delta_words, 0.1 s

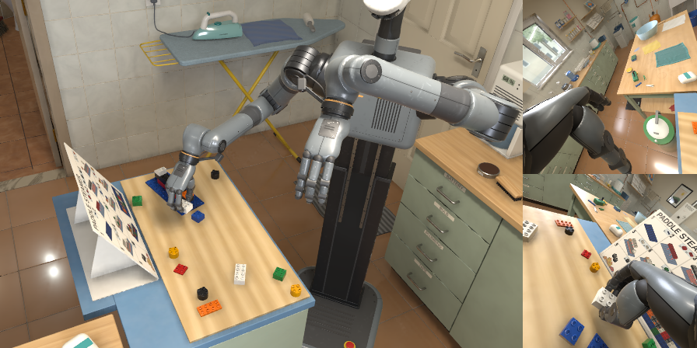R -193 1088 1216, 1 100 -1, -52 0 -85, 25, tips 17 26 123, 25 68 125, 6 68 125, -13 42 57. L 141 654 826, 0 100 0, 35 0 94, 96, tips 17 13 122, 29 -106 123, 6 -107 125, -18 -107 121. Camera 1191, 3 62 79, 100 -5 0

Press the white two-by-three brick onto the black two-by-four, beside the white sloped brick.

R left 20 away 48 cw 4 close 15t504531488i499483495m500483493r500499500 L right 0 tipaway 0
